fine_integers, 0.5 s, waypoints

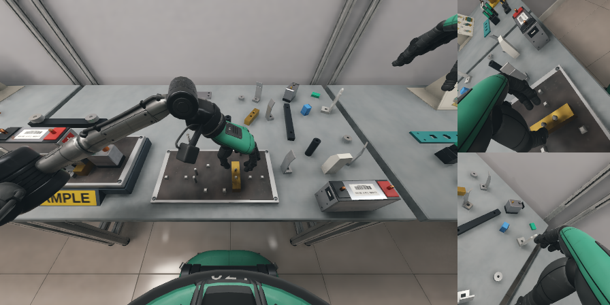R 493 -438 274, 0 0 -100, 98 18 0, 96, tips 15 -12 123, 21 106 124, 4 106 125, -13 107 122, -28 104 102. L 361 -22 89, 2 2 -100, 0 100 2, 36, tips 15 -21 124, 24 -72 125, 7 -72 126, -10 -40 66, -22 -39 59. Base. Head 0 45. Camera 136 0 435, 61 0 -79, 0 -100 0
49322,-43811,27433,-20079,-24115,-39,9600,1503,-1204,12307,2109,10573,12421,397,10629,12528,-1254,10680,12159,-2816,10444,10218,36116,-2243,8879,-2,31195,246,3632,1542,-2098,12401,2393,-7219,12524,666,-7243,12552,-976,-4006,6596,-2152,-3943,5915,0,0,0,12,7804

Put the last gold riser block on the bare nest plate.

49355,-43750,27444,-20080,-24107,88,9600,1493,-1193,12310,2112,10562,12425,393,10616,12531,-1256,10666,12164,-2816,10434,10224,36102,-2257,8860,94,31213,198,3591,1555,-2063,12411,2388,-7173,12522,663,-7293,12551,-979,-4015,6575,-2090,-3940,5856,0,-2,361,99,7752
